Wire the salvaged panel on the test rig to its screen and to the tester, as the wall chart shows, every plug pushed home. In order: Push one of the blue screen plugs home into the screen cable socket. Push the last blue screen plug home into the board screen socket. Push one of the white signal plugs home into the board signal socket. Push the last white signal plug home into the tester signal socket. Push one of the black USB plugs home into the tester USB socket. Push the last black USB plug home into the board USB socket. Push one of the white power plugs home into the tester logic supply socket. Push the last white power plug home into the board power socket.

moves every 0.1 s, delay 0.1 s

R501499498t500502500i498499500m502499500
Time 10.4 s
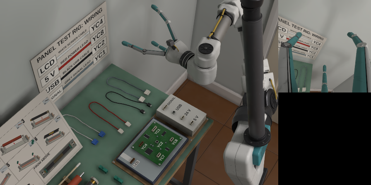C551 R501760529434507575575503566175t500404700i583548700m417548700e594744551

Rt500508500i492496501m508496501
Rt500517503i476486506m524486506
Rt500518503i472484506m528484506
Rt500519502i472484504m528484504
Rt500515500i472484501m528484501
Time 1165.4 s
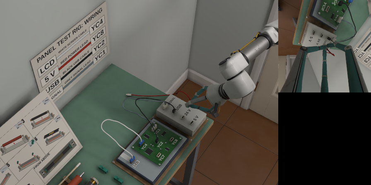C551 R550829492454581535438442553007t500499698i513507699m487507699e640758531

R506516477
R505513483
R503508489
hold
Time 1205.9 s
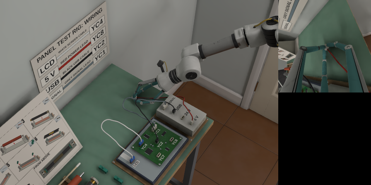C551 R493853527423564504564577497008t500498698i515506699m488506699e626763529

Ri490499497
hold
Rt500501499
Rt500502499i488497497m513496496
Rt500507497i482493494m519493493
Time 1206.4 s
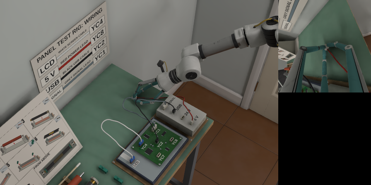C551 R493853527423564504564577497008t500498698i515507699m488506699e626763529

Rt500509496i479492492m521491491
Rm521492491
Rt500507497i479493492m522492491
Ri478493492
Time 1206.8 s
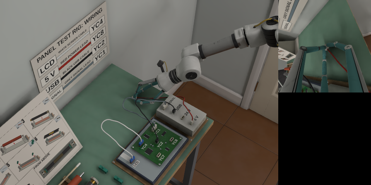C551 R493853527423564504564577497006t500500697i514506699m489506699e626763529

Rt500506498
hold
hold
Ri478494492
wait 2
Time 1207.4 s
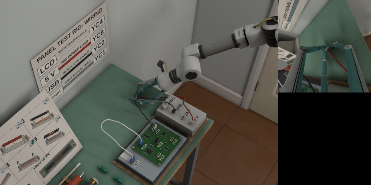C551 R493853527423564504564577497006t500500697i514506699m489505699e626763529

hold
Rm523493491
R501497498500499500500
R502495502501499499500i478494492
R503493508502498499500t500505498i478495492m522493491
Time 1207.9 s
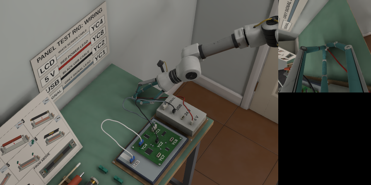C551 R493853527423564503564577497006t500500697i514506699m489506699e626762529

R504489514503497499500
R505486519503496499500
R507484521504496499500
R509482519506494499500m523493491
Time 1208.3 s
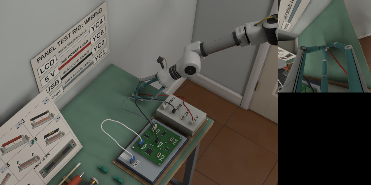C551 R494851532424565503565576501006t500500697i514506699m489506699e628761530

R512479512509490498500t500505499
R515477506513487496500
R518475501515484495500t500504499
R519474498517483495500m523494491
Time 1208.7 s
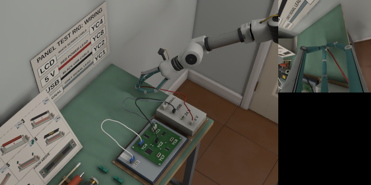C551 R498845537426567501567573516006t500500698i514506699m489506699e633758531

R520473497517482494500i477494492
R521473497517482494500
R521473497517482494500
R521473497517482494500
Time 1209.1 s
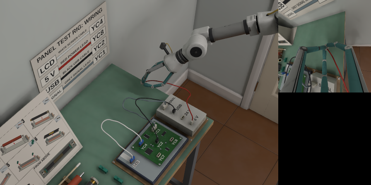C551 R504838537430572500566563541006t500500698i514506699m489506699e638751533

R520473496517482494500
R520474495516482494500
R521479492516482494500
R521482489516482494500
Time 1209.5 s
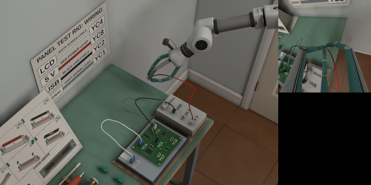C551 R511830536435576501559550563006t500500698i514506699m489506699e643746534

R522487486517482493500i477495491
R522488483517482493500
R522490481517482493500
R522490481517482494500t500503499e511487501
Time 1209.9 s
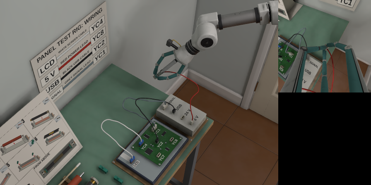C551 R518827532440580503548533581006t500500698i514507699m489506699e647743534

R522491481517481494500
R522491481517481494500
R522491481517482494500
R522491480517482494500
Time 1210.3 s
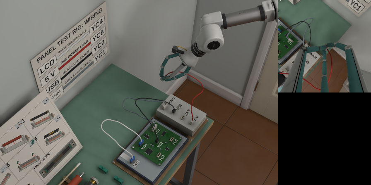C551 R525824527445583506532514594006t500500698i514507699m489506699e650739534

R522491480517482494500m524495491
R522491481517482494500
R522491481516482494500
R522491480516482494500
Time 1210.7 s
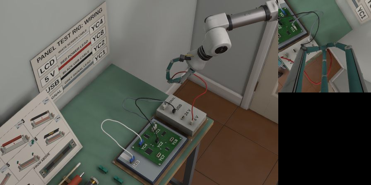C551 R532822521448585511513495599006t500500698i514506699m489506699e653737534

R522491480516482493500
R522492479517482493500t500502499
R519493477517483494500
R515495474517482494500
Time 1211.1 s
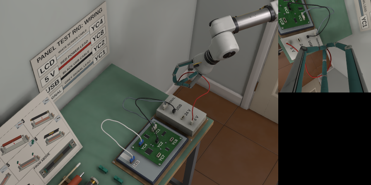C551 R539820516452586517493477597006t500500698i514506699m489506699e654736534

R510497469517482494500
R506498466517482494500
R504500464517482494500
R503500463517482494500i476495491
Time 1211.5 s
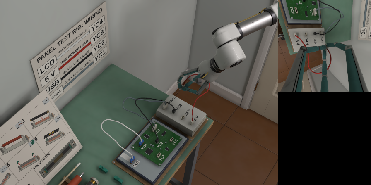C551 R542819507453585523472461588006t500499698i514506699m489506699e648737535

R504500463517482493500e465502501
R503500463517483494500e462501501
R502501463517483494500e456501498
R499504462516484495500
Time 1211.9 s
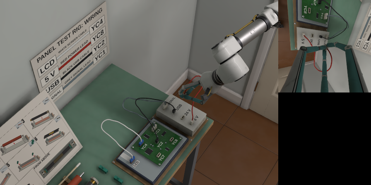C551 R542819497454584529454449573006t500499697i514506699m489506699e635737535

R493508460513487495500
R486513459510490496500
R480517458507493497500
R478519458506494498500
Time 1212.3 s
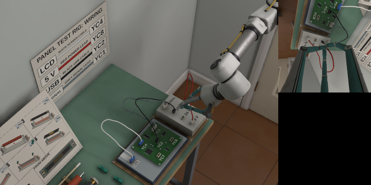C551 R540822485454582534441443558006t500499697i514506699m489506699e616741532

R478520458505494499500i476496491
R481521462505494499500
R485522469
R490523477
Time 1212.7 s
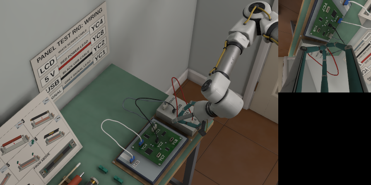C551 R533829473454581536437441550007t500499697i514507699m489506699e598748525

R494524484
R497523488
R499520491
R499514493
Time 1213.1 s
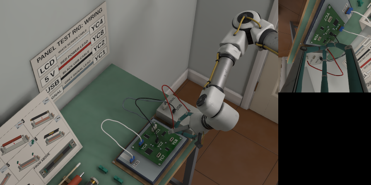C551 R530837468453581536436441549007t500499697i514507699m489506699e594753522

R500508495
hold
hold
hold
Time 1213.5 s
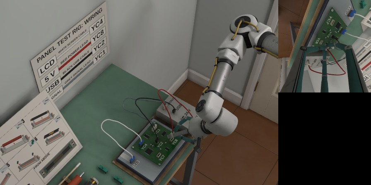C551 R530840467453581536436441549007t500499697i514507699m489506699e593755521

hold
hold
R500499500
R500499501
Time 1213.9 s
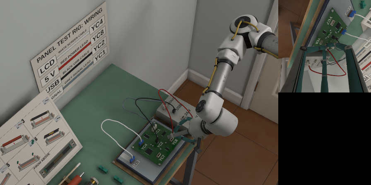C551 R530840467453581536436441549007t500499697i514507699m489506699e593755521

hold
hold
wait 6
R500500499
R500501499498500498500t500504499i473494489m528492488
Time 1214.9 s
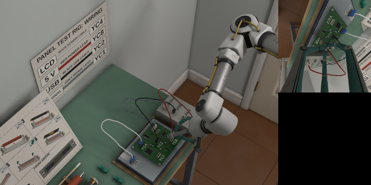C551 R530840468453581536436441549007t500499697i514507699m489506699e594755521

R500504500496499496500i472493489m529492488
R499506501492498493500i473494489m528493488
R498509503489498491500
R498508502489498491500
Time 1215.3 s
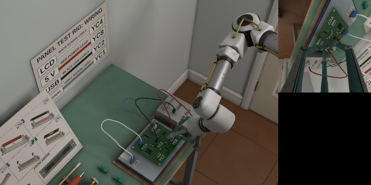C551 R530842468458585530432448552006t500500698i514506699m489506699e597753523

R498507502490498492500
hold
hold
hold
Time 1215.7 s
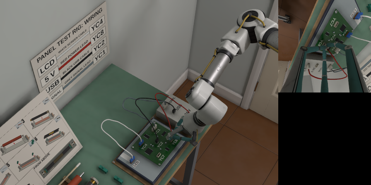C551 R530844468463590522428457555006t500500698i514506699m489506699e600752525

hold
hold
Ri472494489
hold
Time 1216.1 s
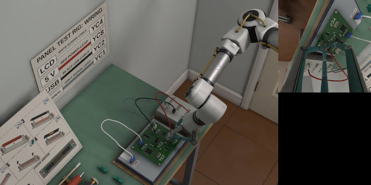C551 R530844468463590521428458555006t500500698i514506699m489506699e600752525

hold
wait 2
R501500498
R501501498
hold
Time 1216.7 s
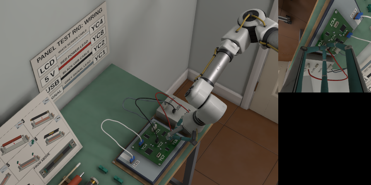C551 R530845468463590521428458555006t500500698i514506699m489506699e600752525

hold
hold
hold
R501500498
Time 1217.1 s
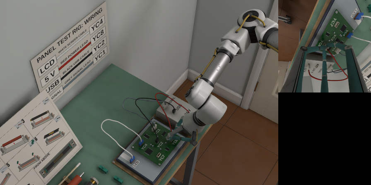C551 R530845468463590521428458555006t500500698i514506699m489506699e600752525

hold
hold
hold
hold
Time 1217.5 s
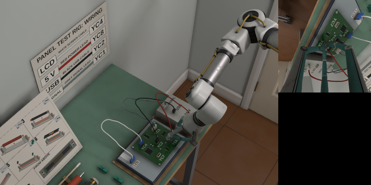C551 R530845468463590521428458555006t500500698i514507699m489506699e600752525

R500500499
hold
hold
hold
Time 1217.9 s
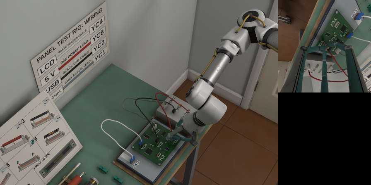C551 R530845468463590521428458555006t500500698i514507699m489506699e600752525

R501500499
hold
hold
R501500500
